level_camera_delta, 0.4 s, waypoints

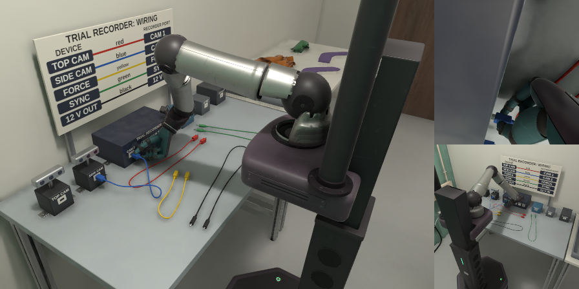R -259 658 959, -80 10 -59, 15 99 -3, 0, tips 15 36 124, 17 58 126, 6 45 63, -10 43 56, -22 42 51. Base. Camera 1502, 2 54 84, 100 -3 0

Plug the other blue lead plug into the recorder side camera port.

R491499504494500497499t506528487i505469484m500500500r500500500l500500500 B500500500
